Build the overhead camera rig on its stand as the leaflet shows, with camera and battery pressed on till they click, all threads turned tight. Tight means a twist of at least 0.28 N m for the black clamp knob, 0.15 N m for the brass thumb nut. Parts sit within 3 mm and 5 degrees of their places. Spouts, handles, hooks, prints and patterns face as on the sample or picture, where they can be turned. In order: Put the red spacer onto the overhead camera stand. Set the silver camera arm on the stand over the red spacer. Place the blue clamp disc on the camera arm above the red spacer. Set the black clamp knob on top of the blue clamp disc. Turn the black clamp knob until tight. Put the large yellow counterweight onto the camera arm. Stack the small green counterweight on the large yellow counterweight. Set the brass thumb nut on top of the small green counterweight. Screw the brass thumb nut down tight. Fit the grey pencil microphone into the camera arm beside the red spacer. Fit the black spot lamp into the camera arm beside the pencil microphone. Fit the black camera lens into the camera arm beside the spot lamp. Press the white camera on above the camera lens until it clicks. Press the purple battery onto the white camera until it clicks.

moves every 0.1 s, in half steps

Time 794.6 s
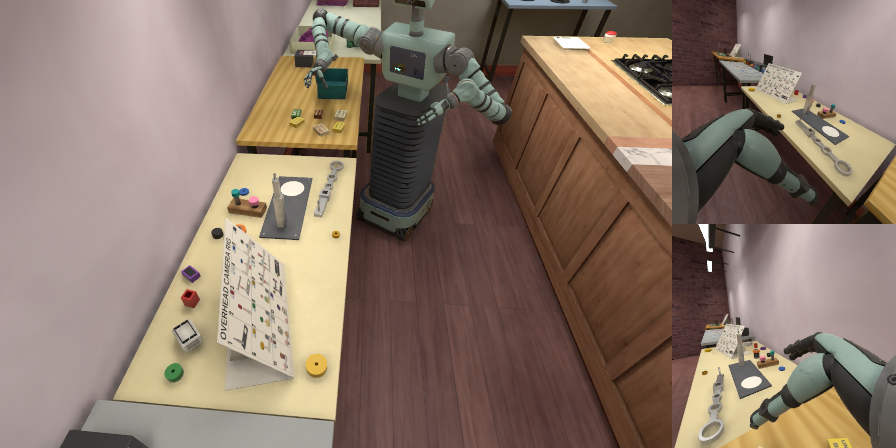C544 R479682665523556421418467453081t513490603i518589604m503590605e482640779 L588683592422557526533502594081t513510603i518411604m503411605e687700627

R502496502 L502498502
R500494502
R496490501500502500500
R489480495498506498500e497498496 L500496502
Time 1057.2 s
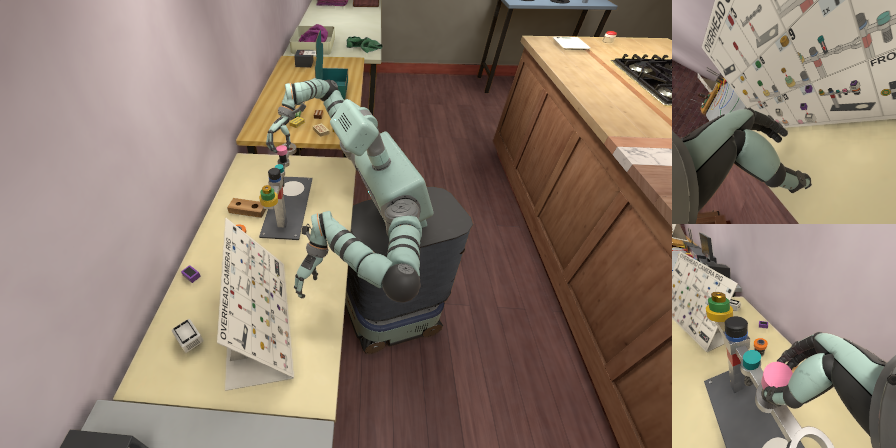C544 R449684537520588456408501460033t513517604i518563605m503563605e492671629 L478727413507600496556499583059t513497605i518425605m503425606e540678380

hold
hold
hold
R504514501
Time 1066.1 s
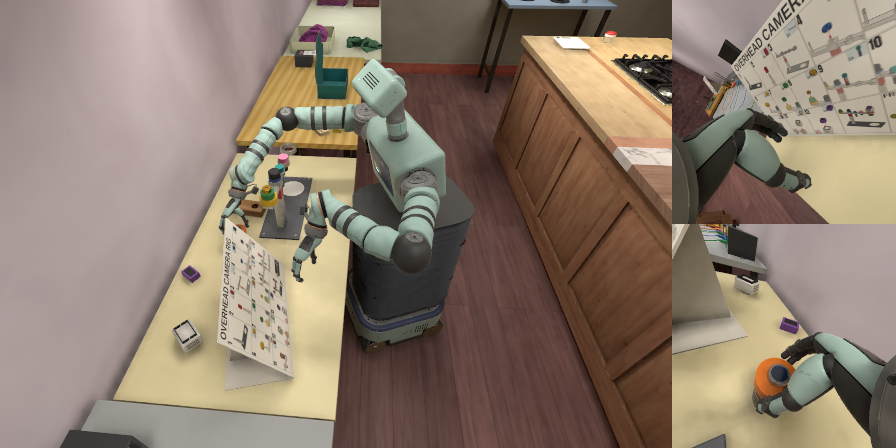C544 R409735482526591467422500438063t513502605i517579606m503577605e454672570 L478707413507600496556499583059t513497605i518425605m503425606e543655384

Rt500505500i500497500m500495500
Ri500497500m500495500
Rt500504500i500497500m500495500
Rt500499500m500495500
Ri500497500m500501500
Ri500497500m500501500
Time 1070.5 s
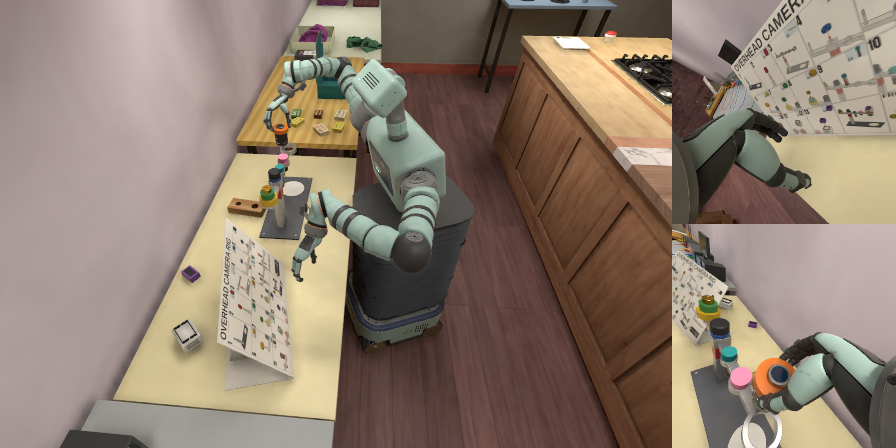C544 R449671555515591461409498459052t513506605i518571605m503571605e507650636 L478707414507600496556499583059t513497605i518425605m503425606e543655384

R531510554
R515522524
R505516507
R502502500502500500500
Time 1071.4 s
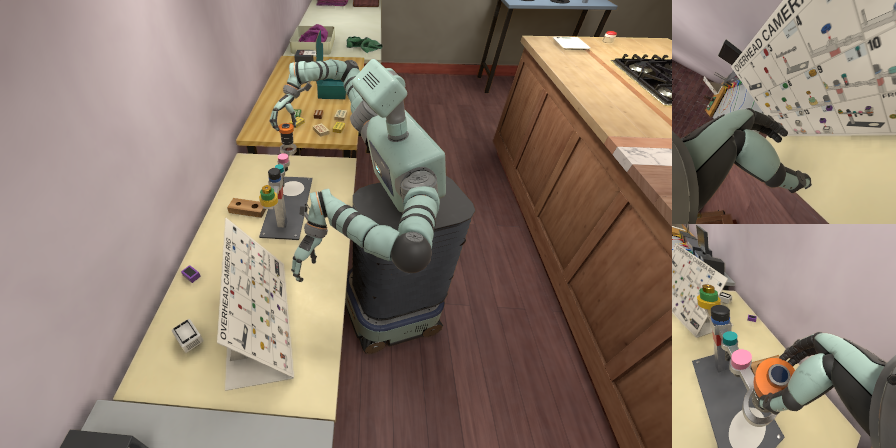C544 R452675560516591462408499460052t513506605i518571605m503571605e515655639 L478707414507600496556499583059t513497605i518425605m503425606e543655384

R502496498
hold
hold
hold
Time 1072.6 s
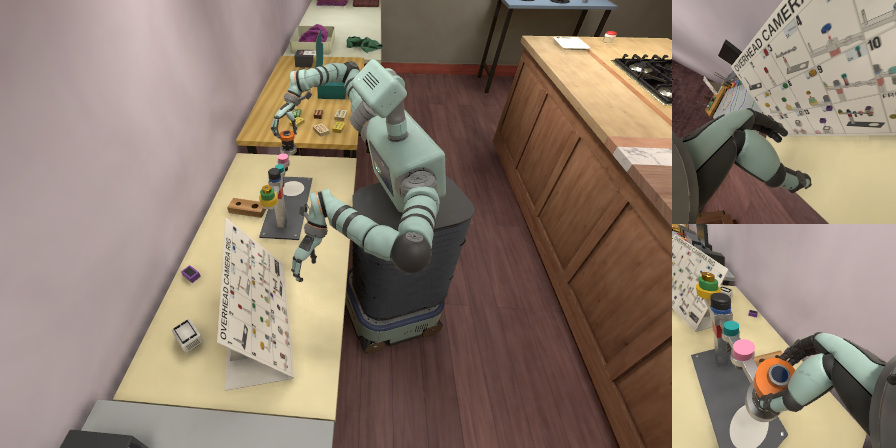C544 R452682560516591463408500460052t512507604i518571605m503571605e516656640 L478707414507600496556499583059t513497605i518425605m503425606e543655384

R502496500
hold
R502498500
R502514500
R504532501
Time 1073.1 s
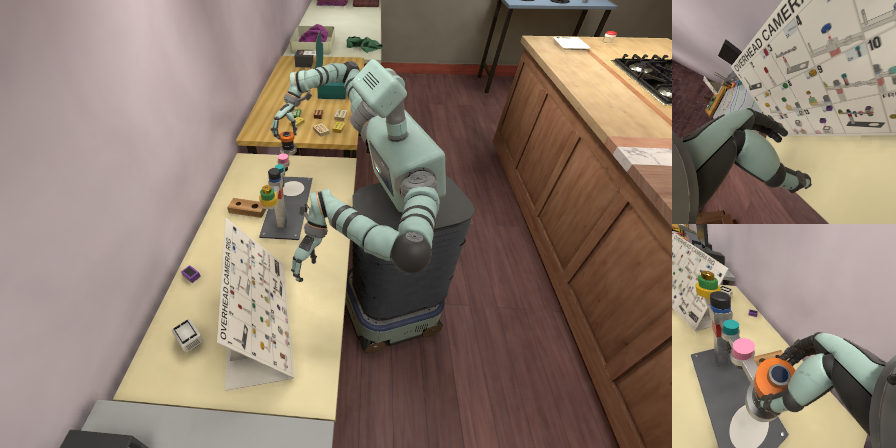C544 R452684560516592463408500460052t512507604i518571605m504571605e516656640 L478707414507600496556499583059t513497605i518425605m503425606e543655384

R504538501
R502536500
R498524500
R496512501t502515499i499490499
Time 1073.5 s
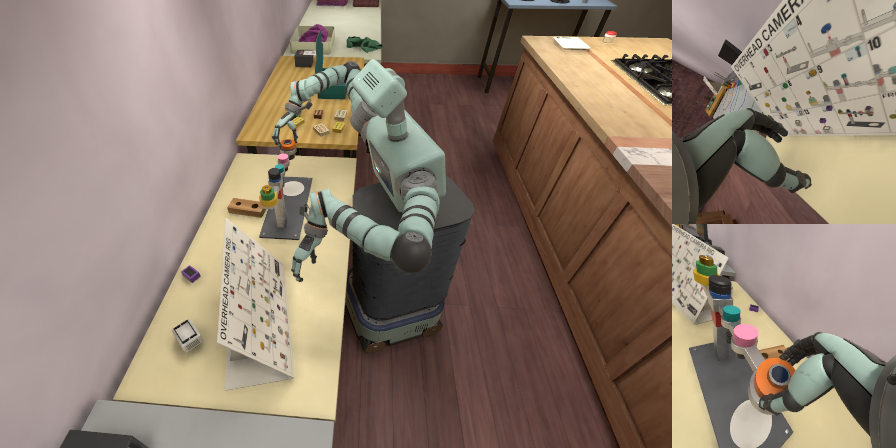C544 R452693560516591463408500460052t512507604i518571605m504571605e517657640 L478707414507600496556499583059t513497605i518425605m503425606e543655384

R498502502
hold
R502496500
R502496500
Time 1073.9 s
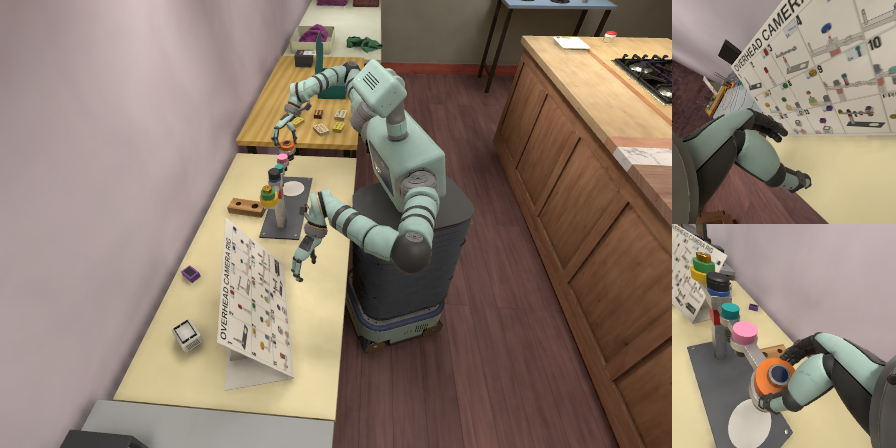C544 R451694560516591463408500460052t513507604i517571605m504571605e517657640 L478707414507600496556499583059t513497605i518425605m503425606e543655384

hold
Rt501512500i499492500m500495500
Rt500504500i500497500m500498500
Rt500499500i500501500m500501500
Rt500499500i500501500m500502500
Rt500499500i500502500m500502500
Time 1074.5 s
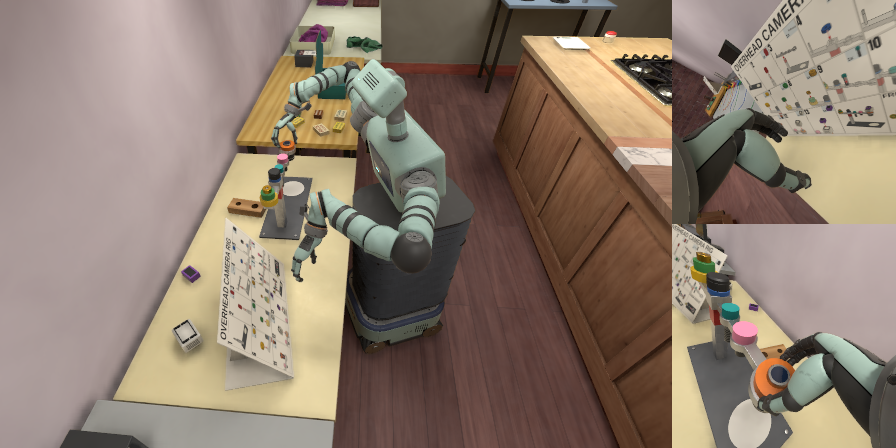C544 R451693560516591463408500460056t513504604i517573605m503573605e517657640 L478707414507600496556499583059t513497605i518425605m503425606e543655384

Rt500498500i500502500m500503500
Rt500495500i500506500m500505500
R502498500t500493500i500508500m500508500
Rm500506500
Rt500497500
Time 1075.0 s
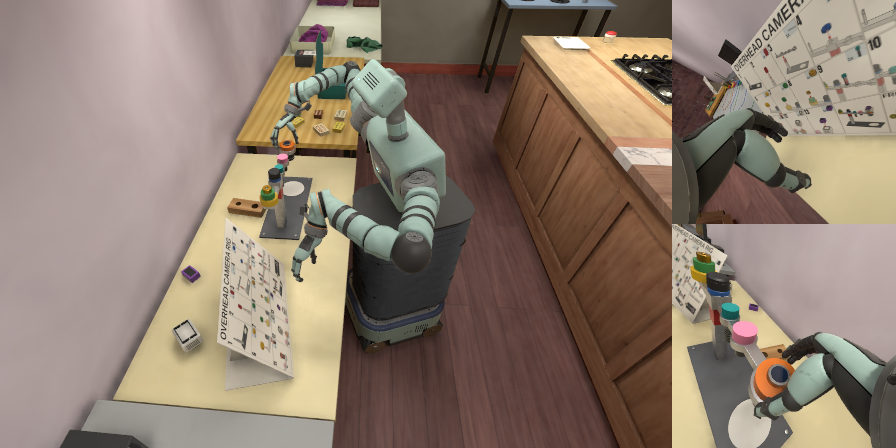C544 R451694560516591463408500460071t513497604i517581605m503581605e516657640 L478707414507600496556499583059t513497605i518425605m503425606e543655384

hold
hold
R504474499 L502482500t500503500i500496500m500497500
R502452500 L502466500t500509500i500491500m500491500
R502448500 L504462499t500509500i500491500
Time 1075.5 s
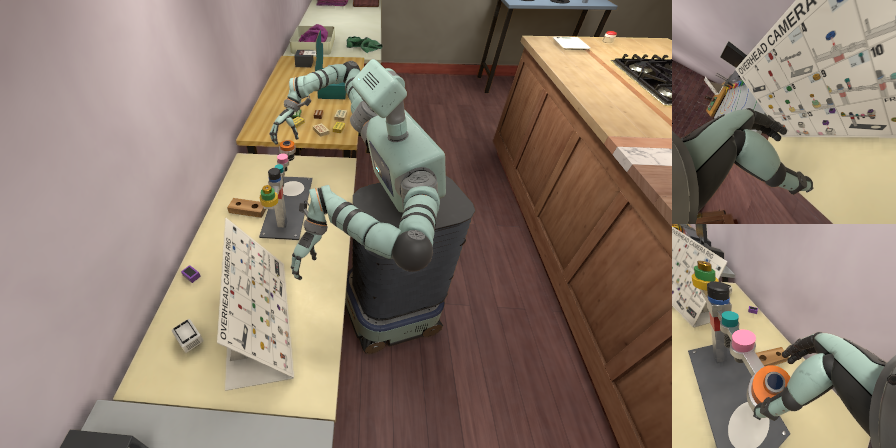C544 R451687560516592463408500460071t513497605i517581605m503581605e516656640 L478703414507600496556499583071t513502605i518419606m503419606e543654384

R502456500 L502468500
R502474500 L502480500
R502490500
hold
hold
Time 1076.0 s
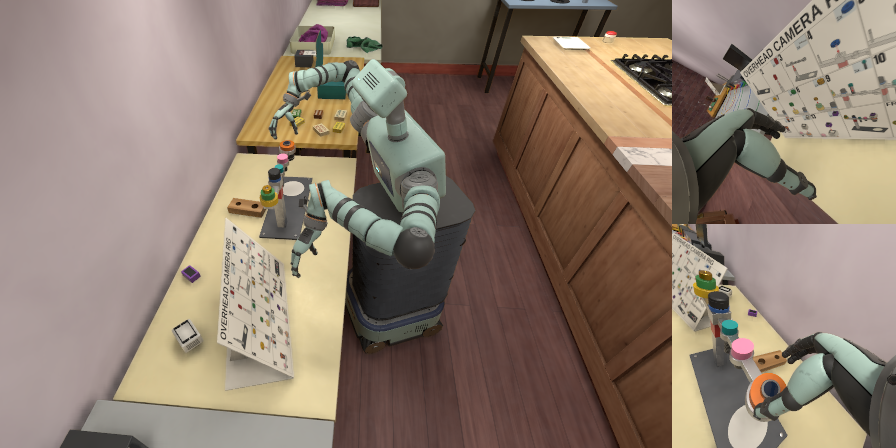C544 R451683560516592463408500460071t513497605i517581605m503581605e515655639 L478700413507600496556499583078t513506605i518415605m503416606e544652384

R504496501 L502496502
R504486501e502484500 L504486501e500488502
R504472501e506456497 L504472501e505472505
R506458501e508438497 L504458501500500502500e505462507
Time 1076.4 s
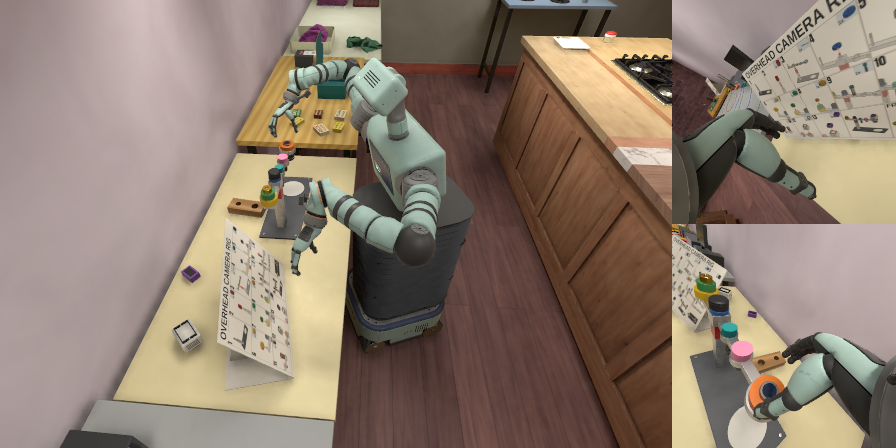C544 R451680560516591463408500460071t513497605i517581605m503581605e517651639 L478697414507600496556499583078t513506605i518415605m503416606e545649385

R506450501500500502500e506434497 L506448499e507456507
R504450499e504434497 L504450499e505454507
R502458500e500440498 L502458500e503458508
R500462498e498446498 L500462500e503458508
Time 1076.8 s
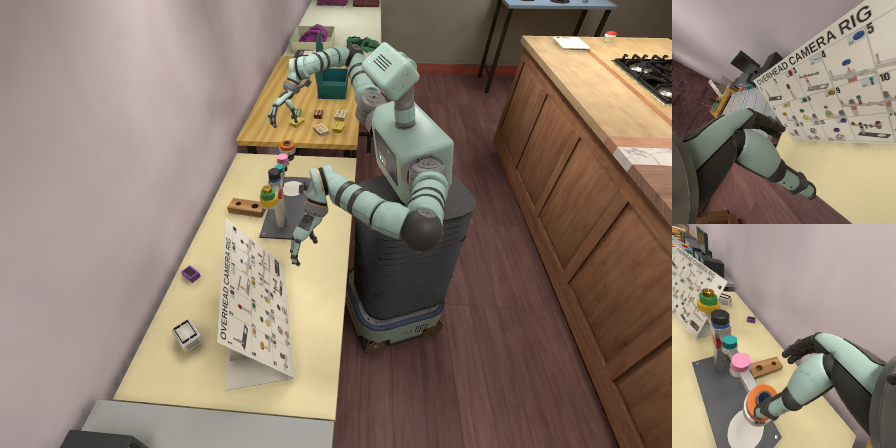C544 R452670560515592463408499460071t513497605i517581605m503581605e518638639 L478686414506600496556500583078t513506605i518415605m503416606e547639386

R500464500e500450498 L500464500e503460508
R502462500e500456500 L502462500e503464506
R502462500e498458500 L502464500e503464506
R502464500e498456500 L502464500e501462506
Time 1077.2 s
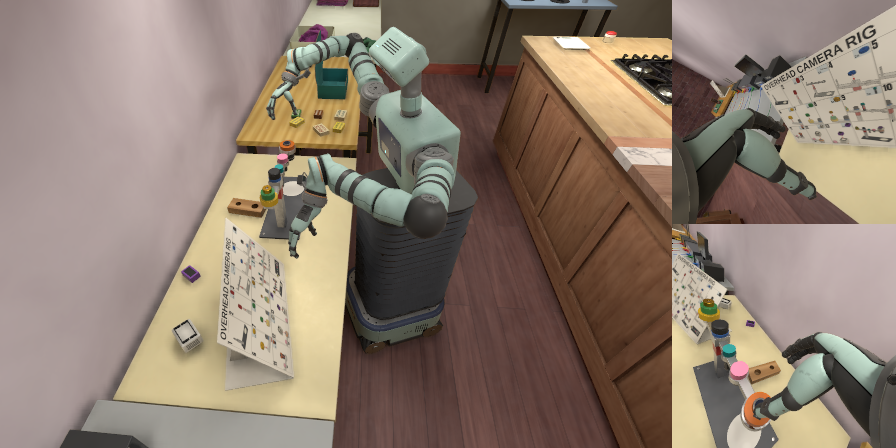C544 R452662560515592463408499460071t513497605i517581605m503581605e519627639 L478678414506600496556499583078t513506605i518415605m503416606e548630388

R502460500e496456499 L502462500e501460506
R502460500e496456499 L502462500e501460508
R500462500e494458499 L500462500e501460508
R500464500500500498500e494460499 L500464500e501460506
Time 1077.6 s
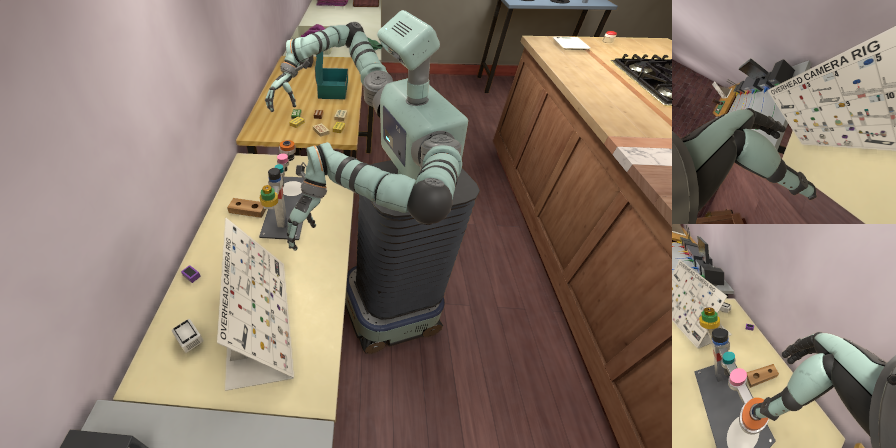C544 R452654560515592463408499460071t513497605i517581605m503581605e518617638 L478670414506600496556499583078t513506605i518415605m503416606e548621389

R500472498e494462499 L502472500e499464506
Re494478499 L502486500500500500500e499478504
hold
hold
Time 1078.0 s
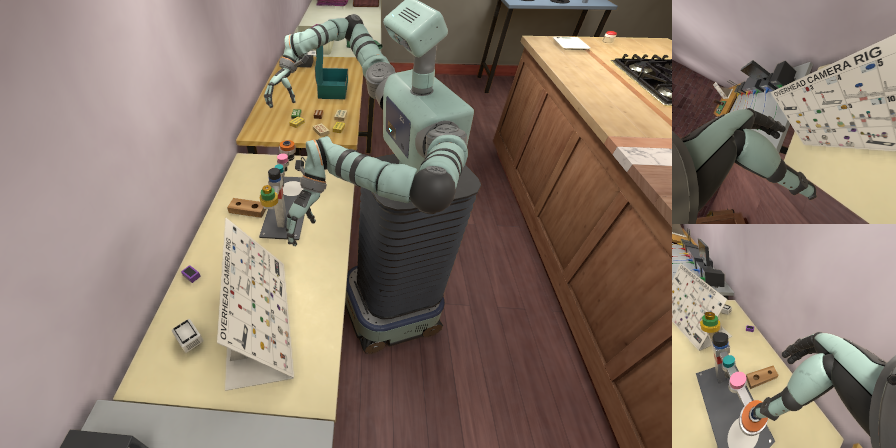C544 R451651560516591463408500460071t513497605i517581605m503581605e517612638 L478667414507600496556499583078t513506605i518415605m503416606e548616390

R500494500
hold
hold
B500501499
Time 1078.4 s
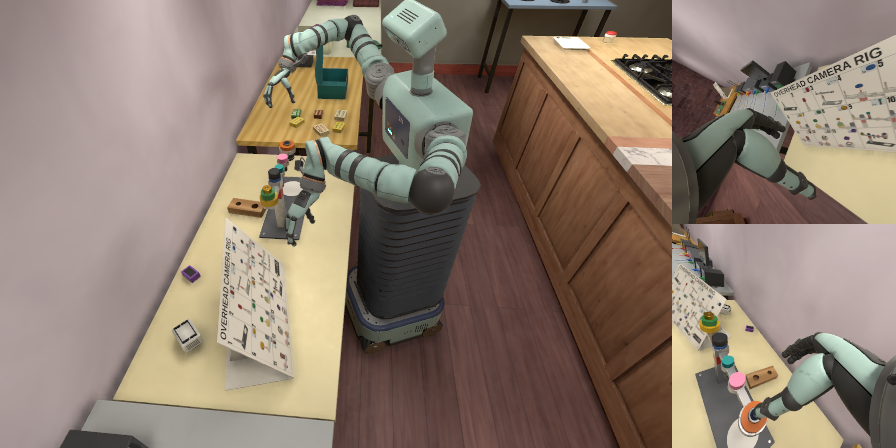C544 R451651560516591463408500460071t513497605i517581605m503581605e517612638 L478667414507600496556499583078t513506605i518415605m503416606e549616390

L502496500 B499502494
B497504488
B496506482
B495508477
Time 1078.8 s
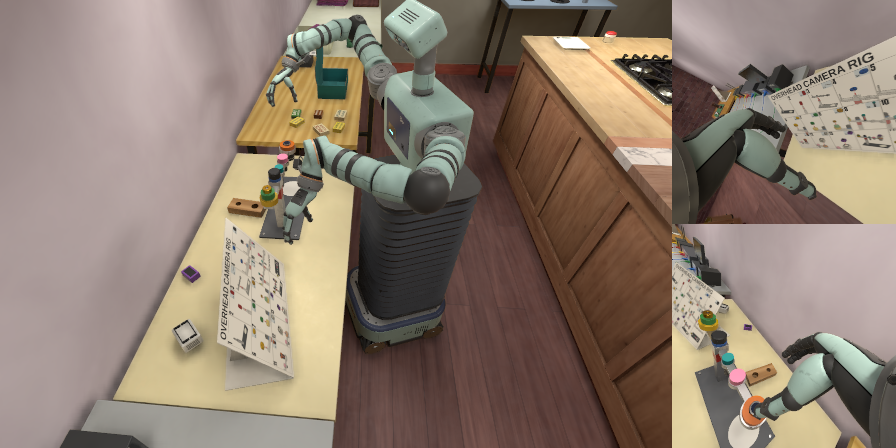C544 R454651563515591462407500463071t513497605i517581605m503581605e523612639 L475667416506600496559499581078t513506605i518415605m503416606e546616390

B494509471
B493511465
B492514460
B491515456
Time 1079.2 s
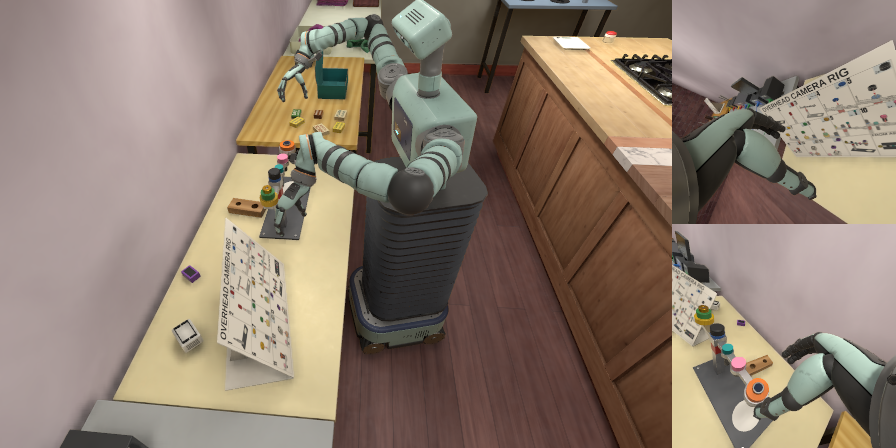C544 R463651571511591461404500473071t513497605i517581605m503581605e540612639 L470667422506600495567499574078t513506605i518415605m503416606e537616389

B490517451
B489519445
B489520441
B488521437
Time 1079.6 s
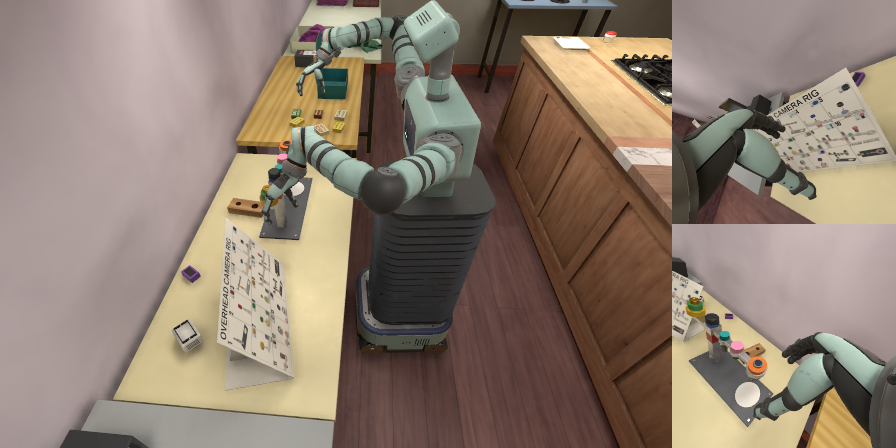C544 R480651581504591460401500489071t513497605i517581605m503581605e567612636 L462667434505600495578499562078t513506605i518415605m503416606e522616390

B487522434
B487524430
B486525427
B486526424
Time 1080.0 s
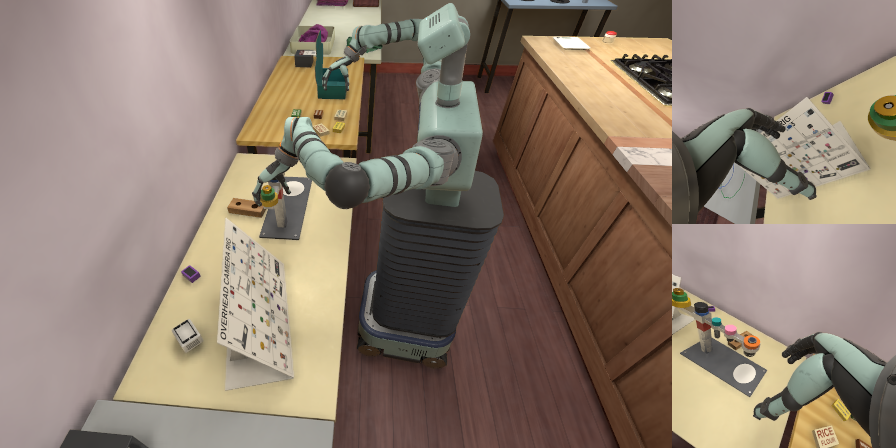C544 R504651590495591460401500511071t513497605i517581605m503581605e601612625 L454667450504600493590499544078t513506605i518415605m503416606e504616395

B485527422
B485527420
B485528419
B485528418
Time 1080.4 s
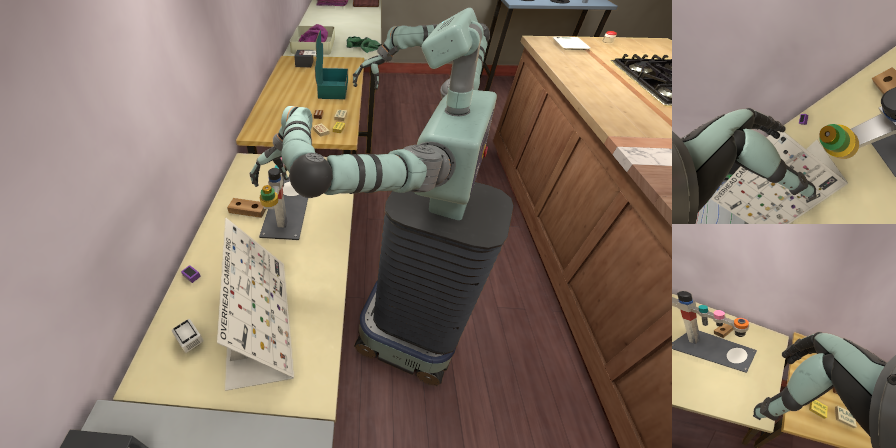C544 R533651594486591462406500535071t513497605i517581605m503581605e635612605 L451667471502600493598499521078t513506605i518415605m503416606e485616404

B484529416
B484529416
B484529416
B485528417
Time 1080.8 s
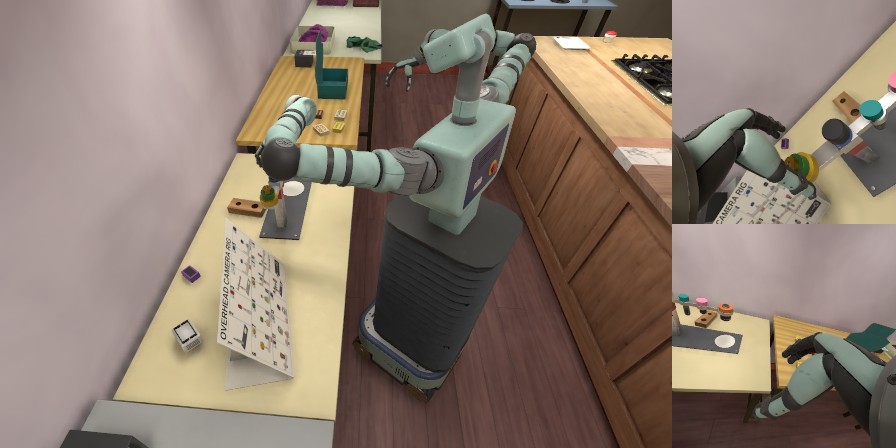C544 R564651590476591467418500558071t513497605i517581605m503581605e665612574 L452667492500600492600499495078t513506605i518415605m503416606e468616420

B485528418
B485528419
B485527421
B485526423
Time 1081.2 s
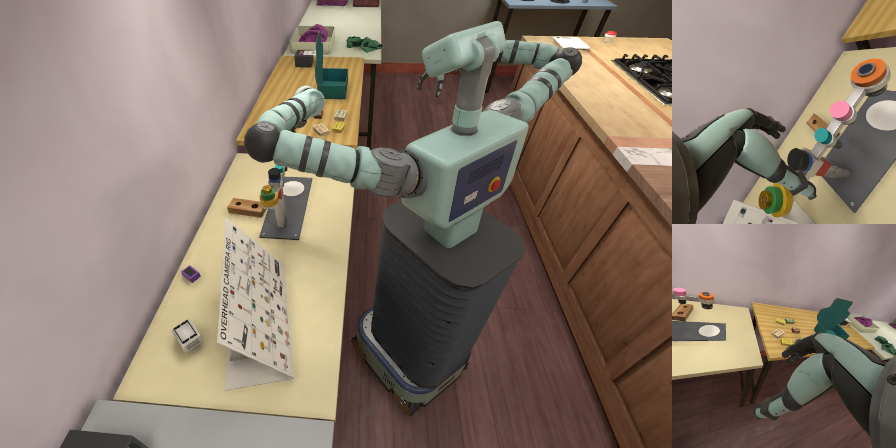C544 R591651580469591474435500576071t513497605i517581605m503581605e685612539 L458667512498600493595499470078t513506605i518415605m503416606e456616438

B486526425
B486525428
B487523432
B488522435
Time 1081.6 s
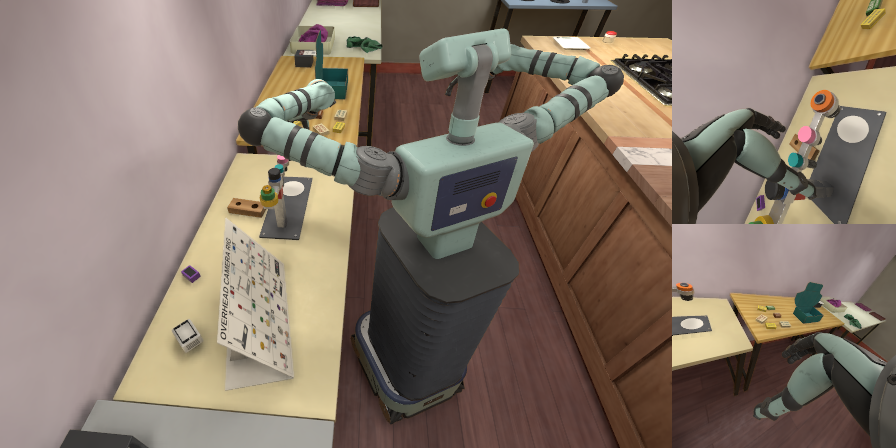C544 R613650564464591481454500589071t513497605i517581605m503581605e695612504 L468667528497600493586499450078t513506605i518415605m503416606e450616456

B488521439
B489519443
B490518448
B490516452
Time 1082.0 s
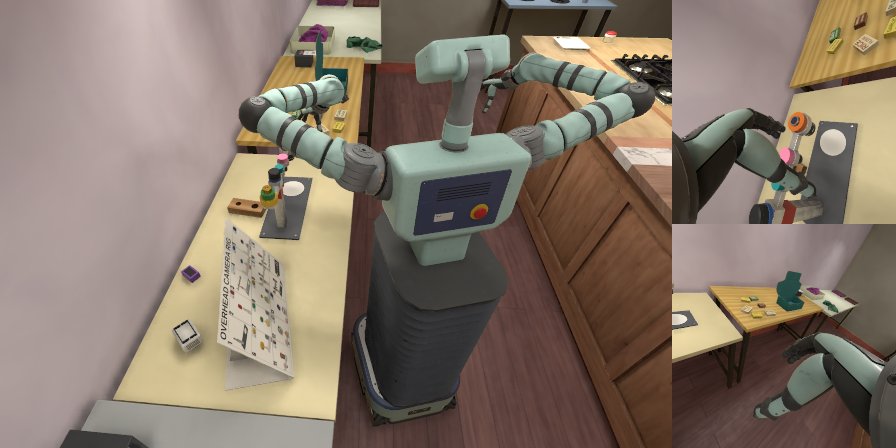C544 R627651549461591488470500595071t513497605i517581605m503581605e698612475 L479667539496600494576499435078t513506605i518415605m503416606e448616472

B491514457
B493513462
B494511468
B494509474
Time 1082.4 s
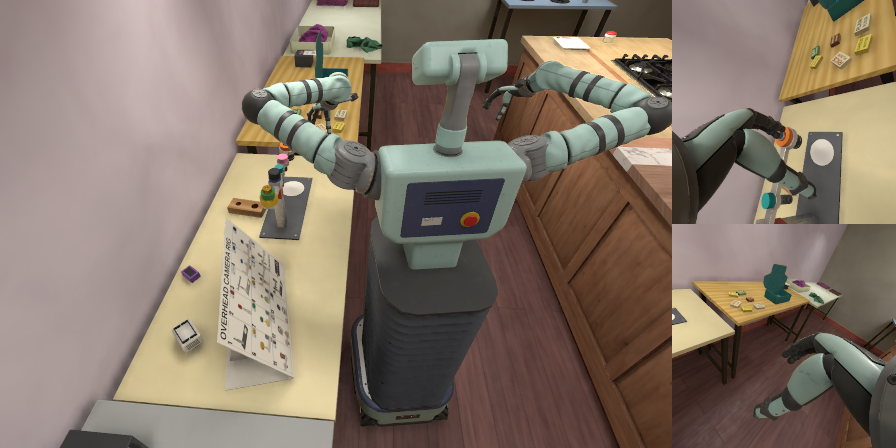C544 R635650537460591493482500598071t513497605i517581605m503581605e696612455 L487667545495600495568499426078t513506605i518415605m503416606e448616482

B495507479
B497505485
B499503491
hold
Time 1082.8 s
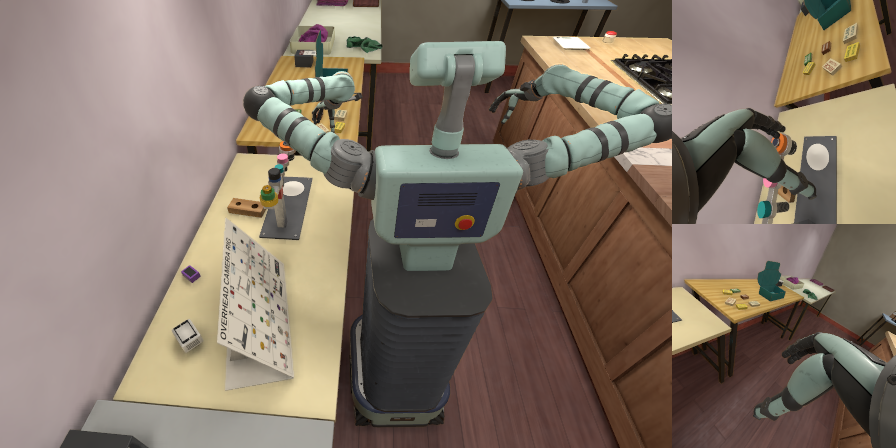C544 R638650532460591495487500599071t513497605i517581605m503581605e695612447 L490667547495600495564499423078t513506605i518415605m503416606e448616486

hold
hold
hold
hold
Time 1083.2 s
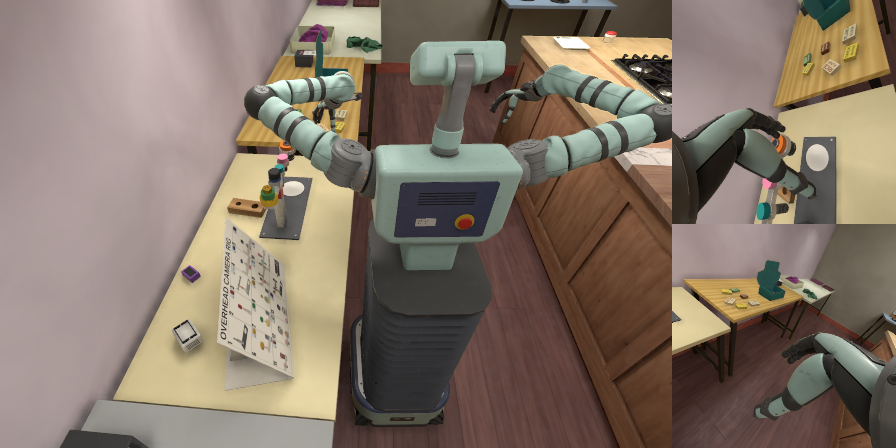C544 R638651533460591495487500599071t513497605i517581605m503581605e695612447 L490667548495600495564499423078t513506605i518415605m503416606e448616486

hold
hold
hold
hold
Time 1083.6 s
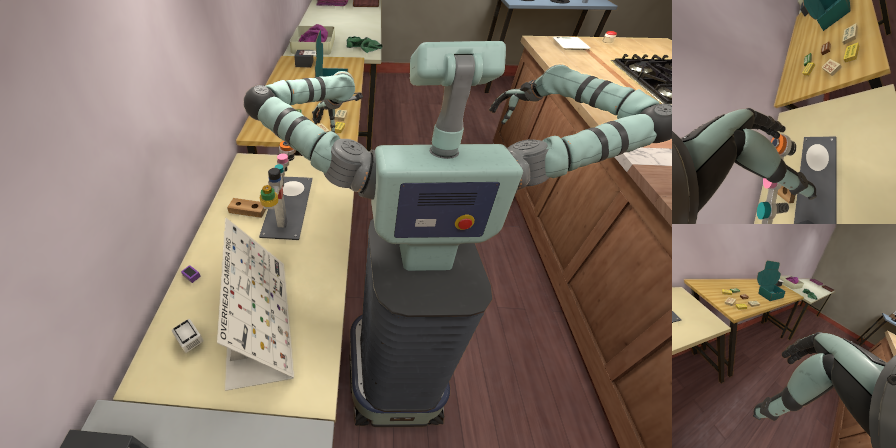C544 R638651533460591495487500599071t513497605i517581605m503581605e695612447 L490667548495600495564499423078t513506605i518415605m503416606e448616486

hold
hold
hold
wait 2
L487500496500494498500
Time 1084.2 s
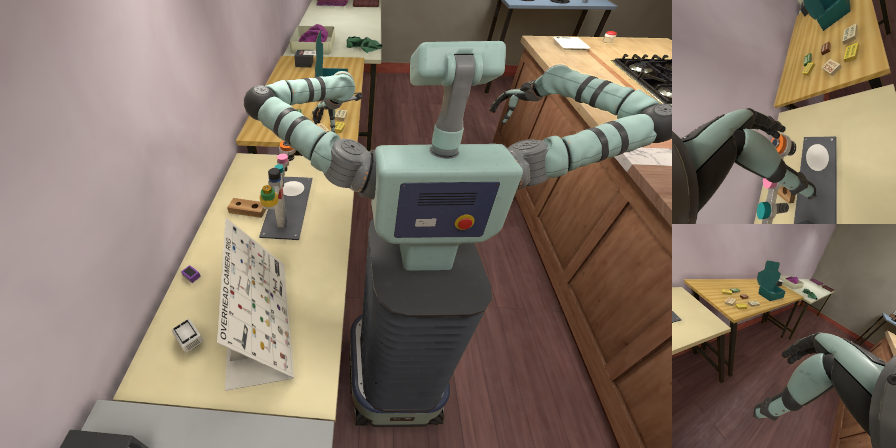C544 R638651533460591495487500599071t513497605i517581605m503581605e695612447 L490667548495600495564499423078t513506605i518415605m503416606e448616486

L455508492497482494500
L409518482494462489500e466518458
L362524464492442485500e453526434
L319528439492426483500e447516402
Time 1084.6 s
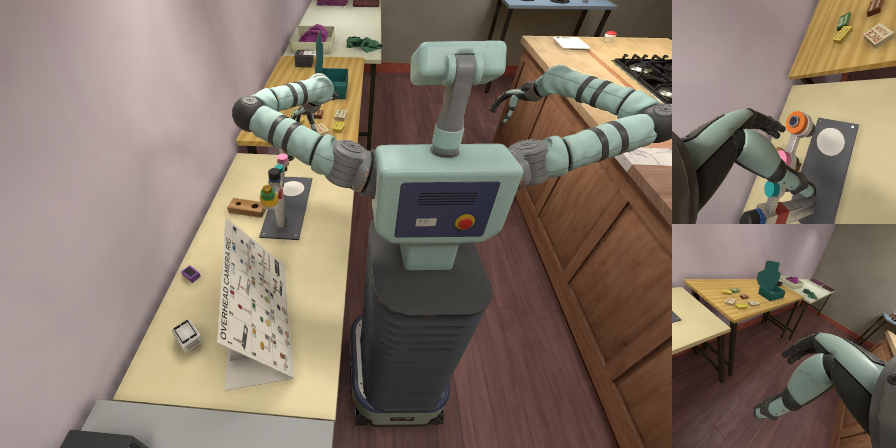C544 R638651533460591495487500599071t513497605i517581605m503581605e695612447 L467672542507599490586489450078t513506605i518415606m503416606e441619476

L290522407494412487500e452502379
L277504372495400495500e467484369
L280476343498396502500
L299444325502400512500
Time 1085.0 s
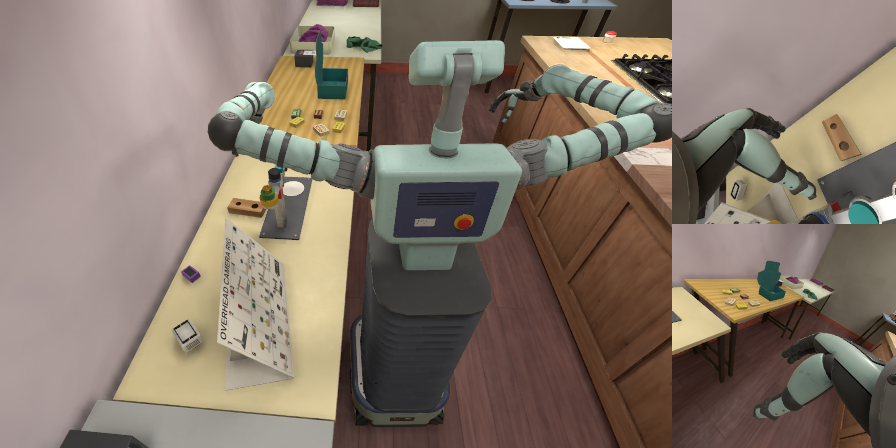C544 R638650532460591495487500599071t513497605i517581605m503581605e695612447 L419671513516599499596485522078t513506605i518415606m503416606e434615447

L336414324503408520500e530430391
L376394341505420526500e546420417
L412386368506436529500e553424441
L445396400503452526500e547438461
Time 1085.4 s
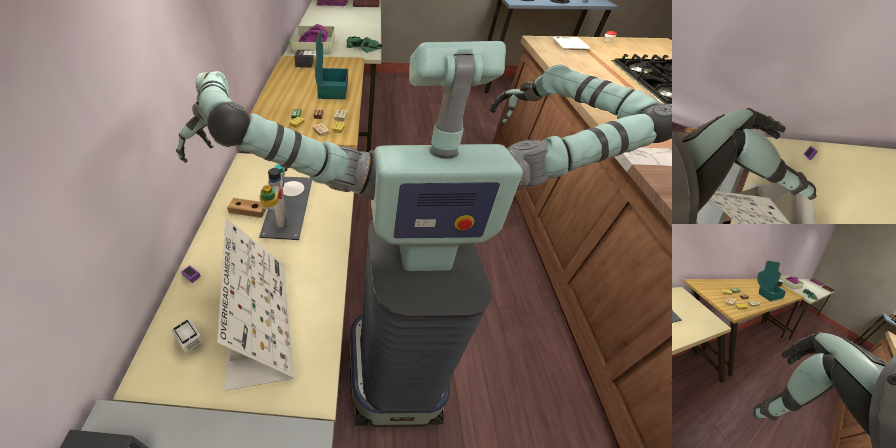C544 R638651532460591495487500599071t513497605i517581605m503581605e695612447 L393649481496600508571497570078t513506605i518415605m503416606e443599427

L472422437502470518500e536458481
L488458469501486510500
L494486489499494504500
hold
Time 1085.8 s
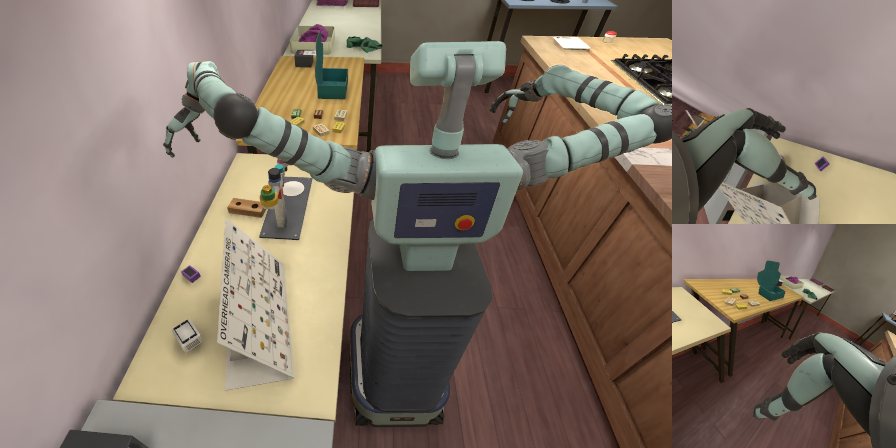C544 R638651533460591495487500599071t513497605i517581605m503581605e695613447 L391641475489599508564501577078t513506605i518415606m503416606e448593425

hold
hold
L501500496
L501518490497502494500
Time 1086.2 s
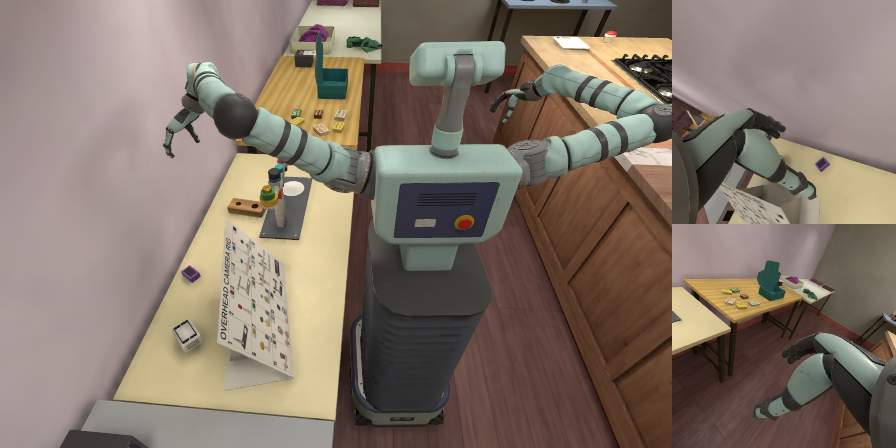C544 R638651533460591495487500599071t513497605i517581605m503581605e695613447 L390642474489599507564501577078t513506605i518415606m503416606e448593425

L498556472491504481500e499498508
L493598446486506468500e500494516
L489624415481508460500e499496520
L488634377482508458500e497500523
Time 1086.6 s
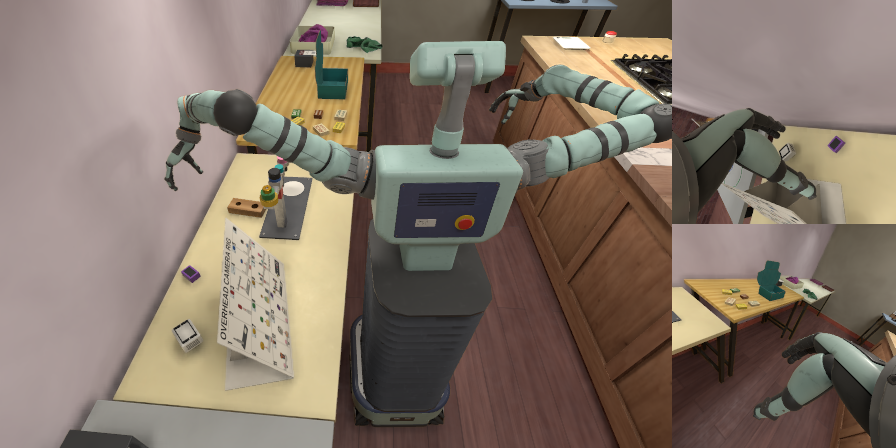C544 R638651533460591495487500599071t513497605i517581605m503581605e695612447 L390666460515599495567493574078t513506605i518415606m503416606e447593428

L489624338483506462500e497500523
L490594304484508470500e497498523
L492554285483510480500e499498522
L494512283481510490500e499498520
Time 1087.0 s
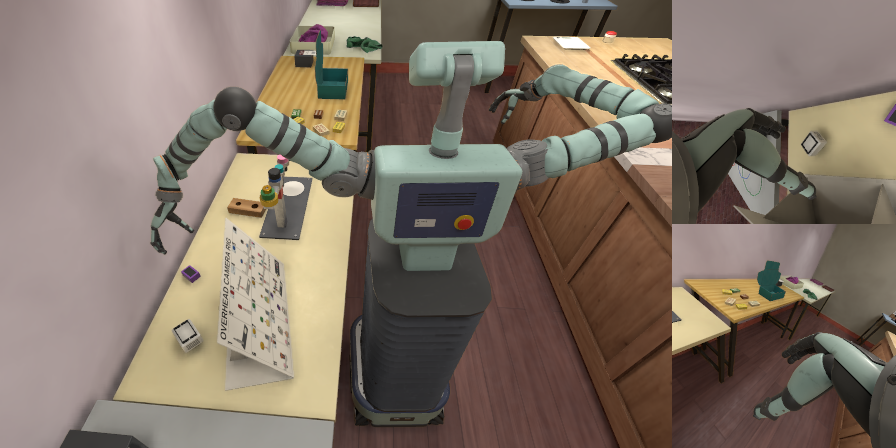C544 R638651532460591495487500599071t513497605i517581605m503581605e695612447 L388684416535592482569488571078t513506605i518415606m503416606e447593433

L496478301478512499500e500498518
L499458337476514503500e500498516
L503458387480510505500e502500512
L504472439488506504500e501500508
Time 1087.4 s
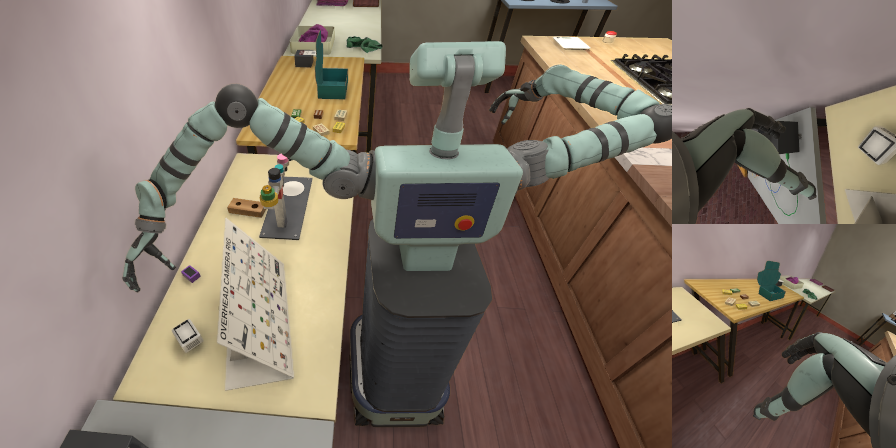C544 R638651532460591495487500599071t513497605i517581605m503581605e695612447 L388677384531589466574499567078t513506605i518415606m503416606e447592436

L501488480
hold
hold
hold
hold
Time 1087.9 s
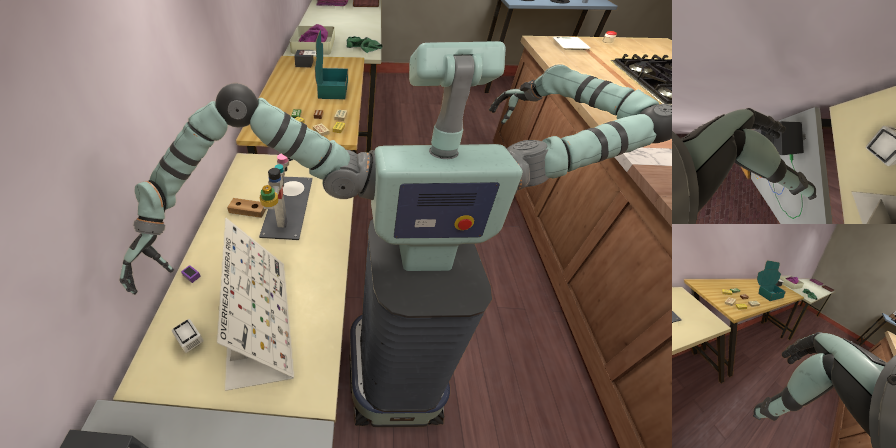C544 R638650532460591495487500599071t513497605i517581605m503581605e695613447 L388676383531588465575500566078t513506605i518415606m503416606e447592436

hold
hold
L502498502
hold
hold
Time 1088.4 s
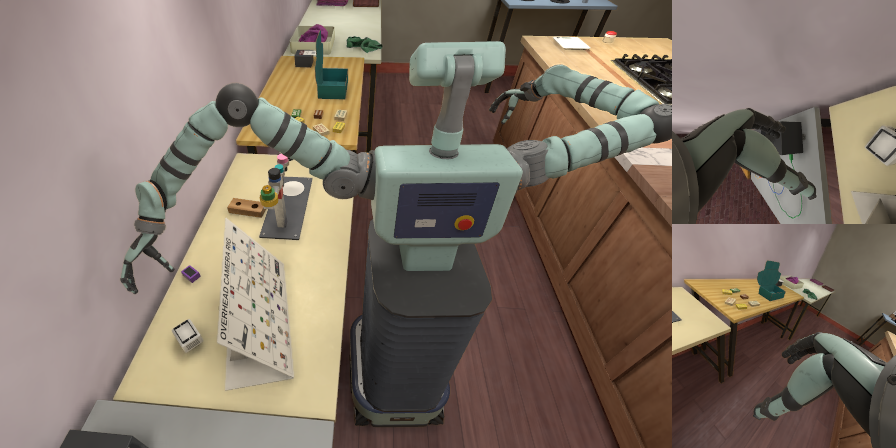C544 R638651532460591495487500599071t513497605i517581605m503581605e695613447 L388676383531588465575500566078t513506605i518415606m503416606e447592436

L502516498
L502542498
L500568498
L500588498
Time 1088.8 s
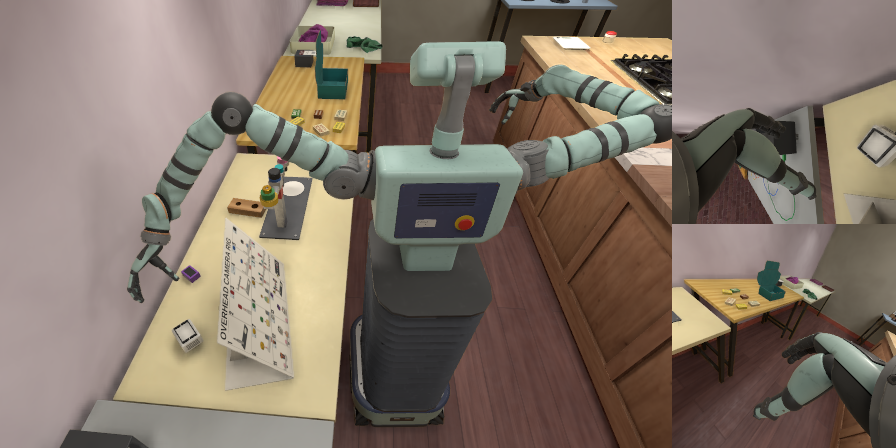C544 R638651532460591495487500599071t513497605i517581605m503581605e695613447 L388688383531588465575500566078t513506605i518415606m503416606e443598437

L500598498500500500500
L502600498
L502600500
L502598498
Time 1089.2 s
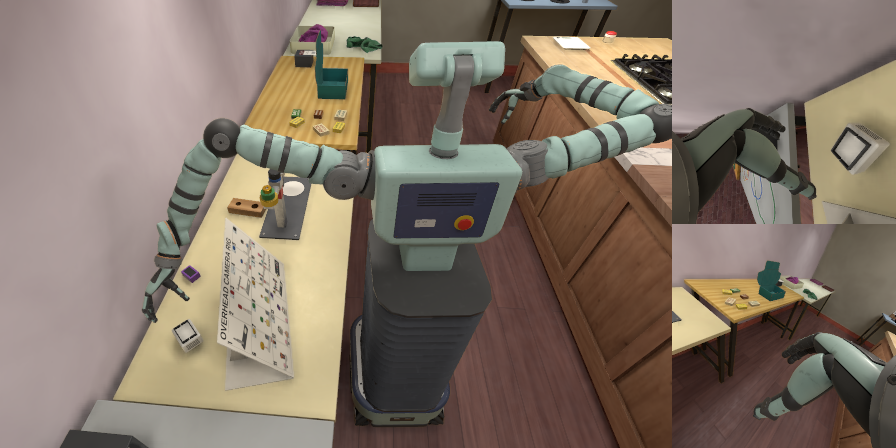C544 R638650532460591495487500599071t513497605i517581605m503581605e695613447 L388711383532588465575500566078t513506605i518415606m503416606e434613437

L502596498
L500590498
L500568500
L502542500
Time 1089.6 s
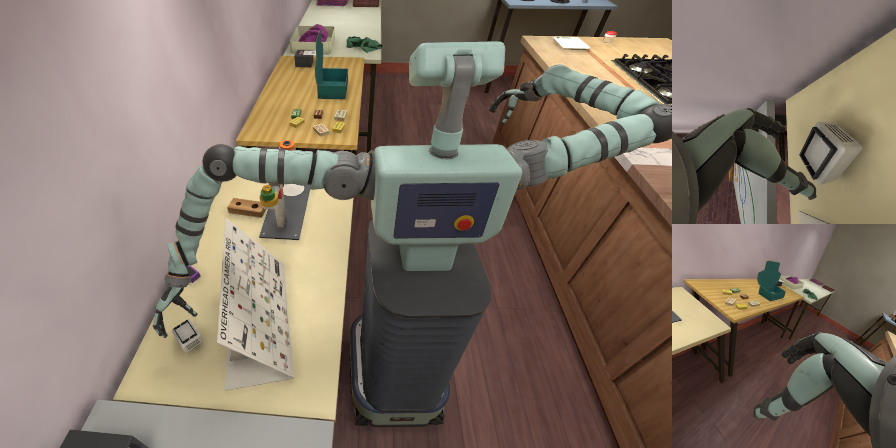C544 R638650532460591495487500599071t513497605i517581605m503581605e695613447 L388729383532588465575500566078t513506605i518415606m503416606e430629435

L502520500
hold
L502496500500500500500
hold
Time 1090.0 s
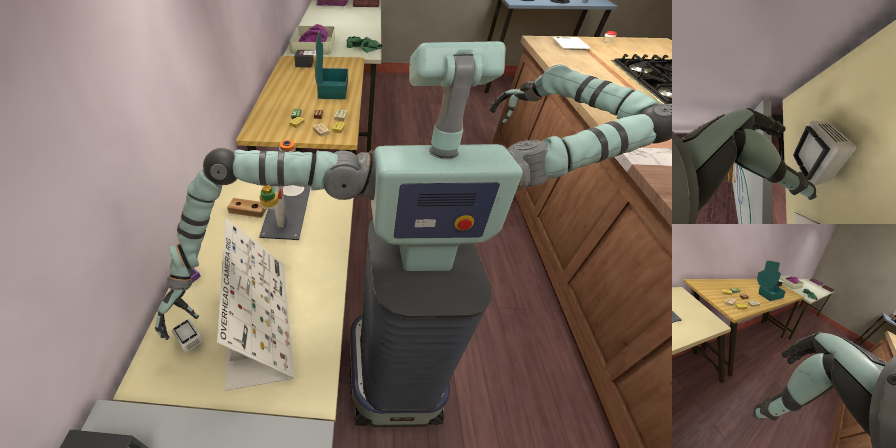C544 R638651532460591495487500599071t513497605i517581605m503581605e695613447 L388731383531588465575500566078t513506605i518415606m503416606e430632435

hold
L500496498
hold
L502504500
L502518500
